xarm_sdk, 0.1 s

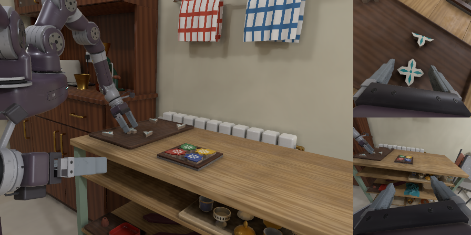R 246 -330 911, 70 66 -26, 71 -64 28, 94. L 364 433 782, 50 -23 -84, -42 -91 0, 89. Base. Camera 324 -826 1120, 20 95 -22, 98 -20 4
right.set_servo_cartesian([246.4, -329.8, 910.7, 133.2, -67.5, 92.5])
right.set_gripper_position(850)
left.set_servo_cartesian([363.5, 433.4, 781.9, -180.0, -33.2, -24.8])
left.set_gripper_position(808)
base.move(0.0, 0.0, 0.0)

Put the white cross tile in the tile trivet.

right.set_servo_cartesian([246.5, -330.0, 910.6, 133.3, -67.6, 92.5])
left.set_servo_cartesian([363.3, 433.9, 782.1, -179.6, -33.3, -25.0])
base.move(0.1, -0.1, 0.0)
